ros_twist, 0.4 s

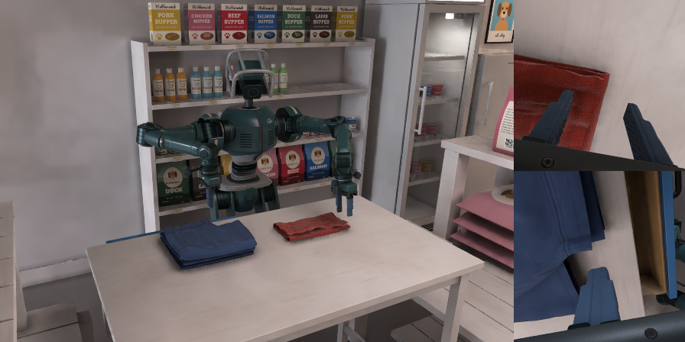R 401 -353 1019, 0 1 -100, -100 1 0, 0. L 631 130 979, 14 1 -99, 99 -1 14, 56. Base. Camera 1958 -957 1723, -84 44 -33, 46 89 1

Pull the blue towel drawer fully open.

right_twist: {linear: {x: 0.000, y: 0.000, z: 0.000}, angular: {x: 0.00, y: 0.00, z: 0.00}}
right_gripper: {position: 0.000}
left_twist: {linear: {x: 0.001, y: 0.000, z: -0.001}, angular: {x: 0.00, y: -0.01, z: 0.00}}
left_gripper: {position: 0.056}
cmd_vel: {linear: {x: -0.218, y: 0.006}, angular: {z: -0.023}}
